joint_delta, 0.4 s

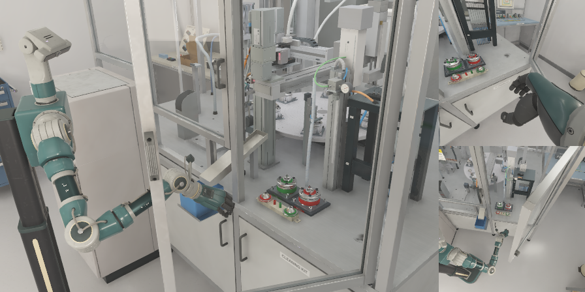R joints 10 47 -4 107 39 -61 58, 570 -305 222, 27 43 -86, 86 -52 1, 56, tips 15 12 125, 21 82 126, 4 82 125, -12 83 121, -27 82 111. Torso joints 805. Base. Camera 249 -1483 1034, 25 87 -43, 95 -30 -5

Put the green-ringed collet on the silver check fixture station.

R499500500501500500500501t500500500i500500500m500500500r500500500l499504499 B593499526
